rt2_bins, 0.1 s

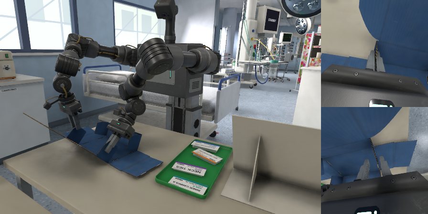R 561 -135 105, -20 0 -98, 1 -100 0, 30. L 561 104 68, 74 0 -68, -1 -100 0, 2. Base. Camera 1013 764 459, -73 -63 -27, -65 76 2

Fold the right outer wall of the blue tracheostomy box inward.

0 127 128 120 128 128 128 186 128 128 128 127 128 128 255 128 128 128
